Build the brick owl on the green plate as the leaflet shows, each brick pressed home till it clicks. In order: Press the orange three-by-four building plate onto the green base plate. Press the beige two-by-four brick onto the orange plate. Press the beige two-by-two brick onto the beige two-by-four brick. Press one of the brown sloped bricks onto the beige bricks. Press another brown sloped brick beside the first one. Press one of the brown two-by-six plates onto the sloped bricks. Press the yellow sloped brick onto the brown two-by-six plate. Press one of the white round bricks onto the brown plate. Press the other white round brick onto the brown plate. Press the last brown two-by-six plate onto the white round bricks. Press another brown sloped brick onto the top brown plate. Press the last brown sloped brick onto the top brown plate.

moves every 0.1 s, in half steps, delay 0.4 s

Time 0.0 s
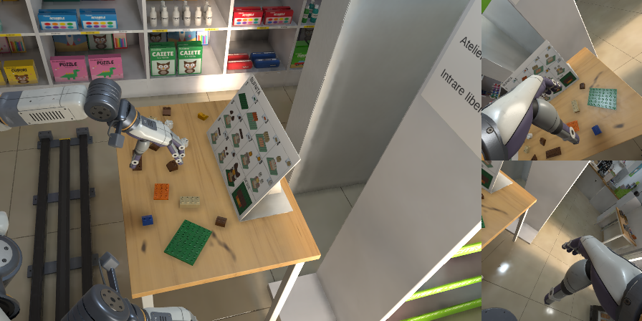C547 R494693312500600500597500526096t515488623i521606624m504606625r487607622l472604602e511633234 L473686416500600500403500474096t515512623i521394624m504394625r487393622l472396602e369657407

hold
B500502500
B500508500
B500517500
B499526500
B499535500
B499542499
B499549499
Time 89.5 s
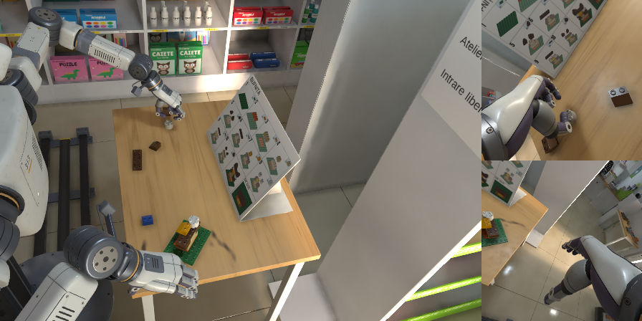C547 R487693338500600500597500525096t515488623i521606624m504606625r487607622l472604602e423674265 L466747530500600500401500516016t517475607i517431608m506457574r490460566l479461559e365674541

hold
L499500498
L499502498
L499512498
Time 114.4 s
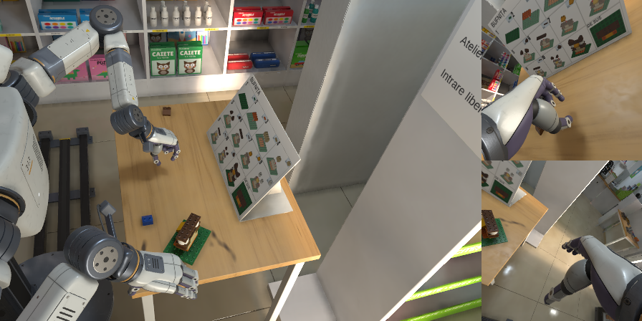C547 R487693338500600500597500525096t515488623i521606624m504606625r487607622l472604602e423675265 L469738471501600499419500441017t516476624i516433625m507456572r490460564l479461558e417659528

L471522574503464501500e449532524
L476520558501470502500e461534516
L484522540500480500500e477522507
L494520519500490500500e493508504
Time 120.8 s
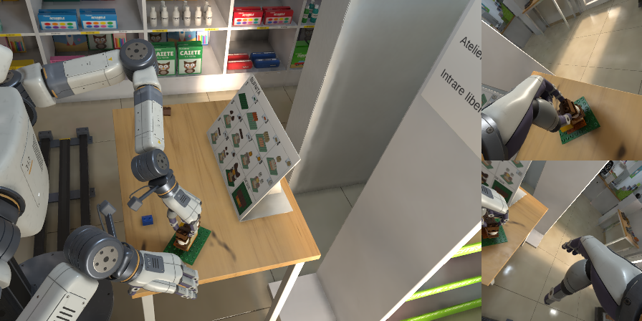C547 R487693338500600500597500525096t515488623i521606624m504606625r487607622l472604602e423675265 L493732397500600500408500539015t515474624i516434625m507455563r490457556l478458551e452659484

hold
Lt503479494i502519494
L500502500
hold
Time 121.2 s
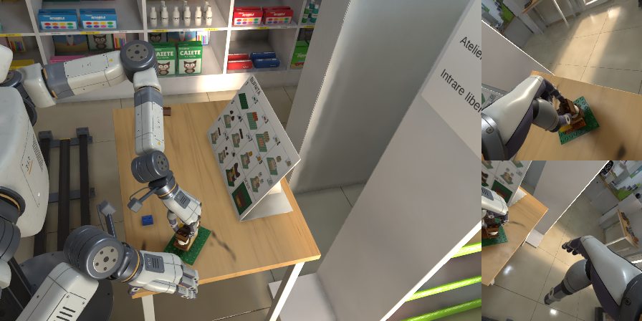C547 R487693338500600500597500525096t515488623i521606624m504606625r487607622l472604602e423674265 L493733396500600500408500539015t515474624i516434625m507455563r490457556l478458551e452660484

hold
L500508500
L500514500502498499500
L501520502
L501524502
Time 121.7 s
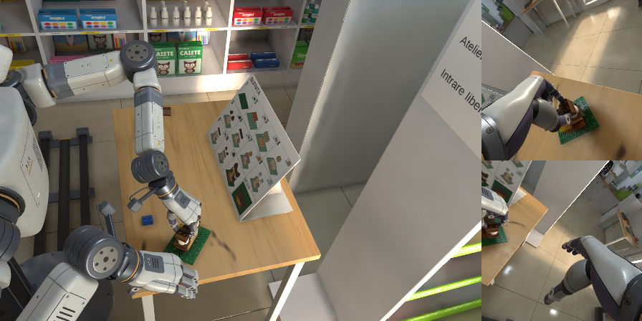C547 R487693338500600500597500525096t515488623i521606624m504606625r487607622l472604602e423674265 L492733396500600500408500539015t516474624i515434625m507455563r490457556l478458551e452660484

hold
hold
L501514502
L501508502
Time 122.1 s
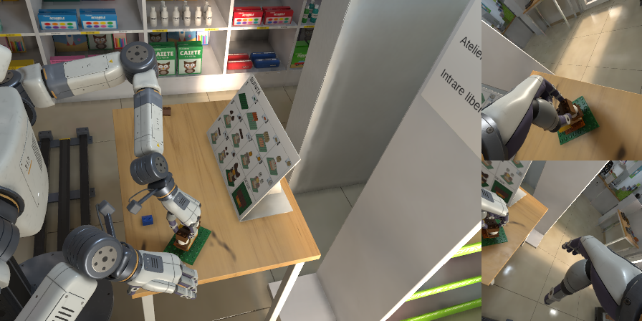C547 R486693338500600500597500525096t515488623i521606624m504606625r487607622l472604602e423674265 L493734396501600501408500538015t515474624i515434625m507455563r490457556l478458551e453661484

L501504502
L501502502
hold
L500502500
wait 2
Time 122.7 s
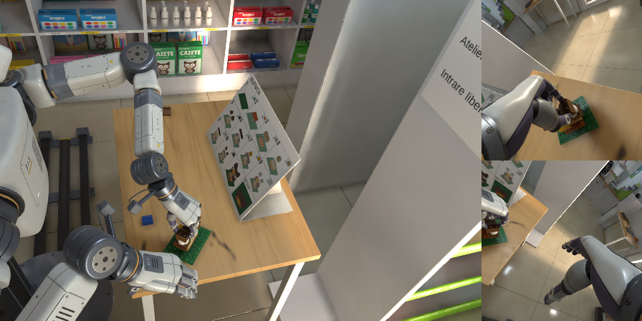C547 R487693338500600500597500525096t515488623i521606624m504606625r487607622l472604602e423675265 L493734396500600501408500538015t516474624i515434625m507455563r490457556l478458551e453661484

L500500500t501489498i501510498
Lt500499500i500501500
L501498502t500502500i500498500
L501494502t500504500i500496500
L500480500t500506500i500493500m500501503r500501502l500501501
L498464505m500501507r500503503l501503503e492474506
L492458533500498500500t500503500m500502507r500502506l500501504e481468532
L486462568500494500500m500501507r500501504l500501503e467470562
L480478605498490501500m499500505l500499504e450482591
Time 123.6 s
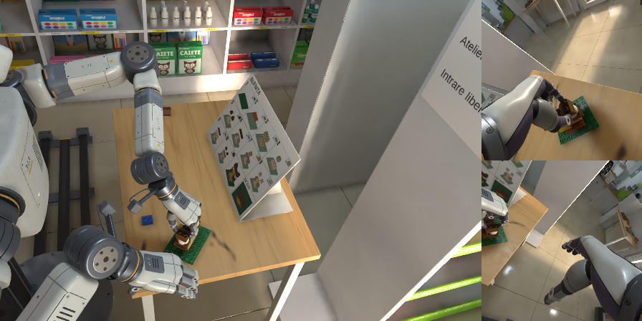C547 R487693338500600500597500525096t515488623i521606624m504606625r487607622l472604602e423675265 L493732397500600501408500538022t515479624i515429625m507455563r490457556l478458551e452660484

L476494627498490501500r500499504l501501504e434490608
L472506638500488500500l501501504
L473508635500488500500r500500502
L473514635501488502500m500500501r500500502e407514600
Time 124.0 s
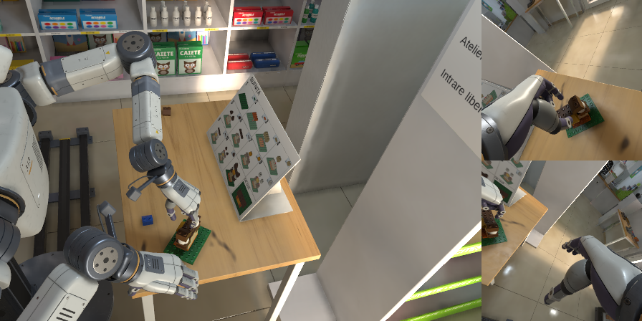C547 R487693338500600500597500525096t515488623i521606624m504606625r487607622l472604602e423675265 L491725406500600501406500535026t515481624i515425626m507457571r490460561l478460555e446654496

L471514632501488502500r500501501e401512587
L472516634501488502500e393514580
L472516634500488500500e385522573
L474518633500488500500e382526563
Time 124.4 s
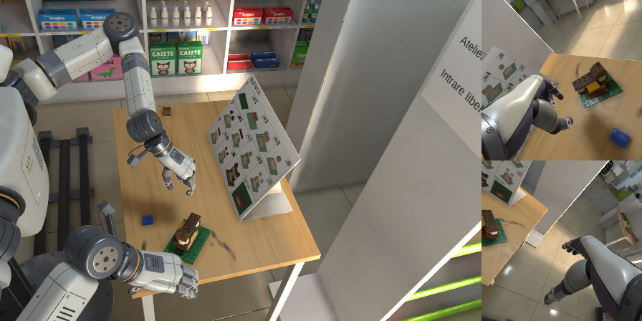C547 R487693338500600500597500525096t515488623i521606624m504606625r487607622l472604602e423675265 L485726434501600500404501527026t515482624i515425626m506457573r490459565l479461559e428656518

L474520633502488499500e385526548
L475520635503488501500
L473520635501488502500
L473522635500488500500
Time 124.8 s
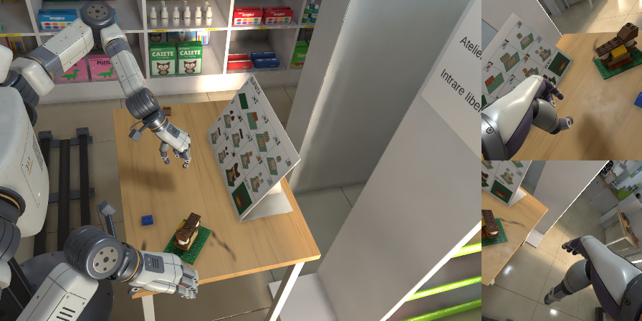C547 R487693338500600500597500525096t515488623i521606624m504606625r487607622l472604602e423674265 L478730466500600500402500518026t515482624i515425626m506457574r490460566l479461559e404660534

L472522634500488500500
L473524635500488500500
L473524635500488500500
L474524633502488499500
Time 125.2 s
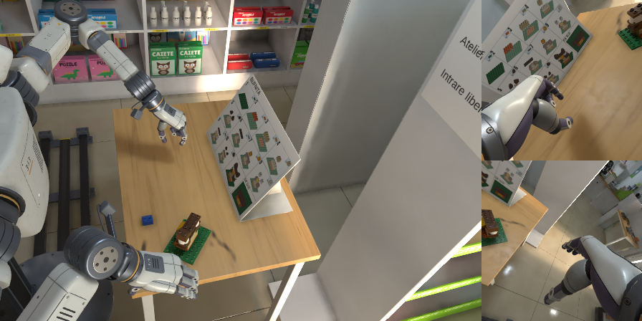C547 R487693338500600500597500525096t515488623i521606624m504606625r487607622l472604602e423675265 L473734494500600500400500509026t515482624i515425626m506457574r490460566l479461559e381667541

L473526631502488499500
L475526621501490502500
L480524609500492500500
L483524590500492500500
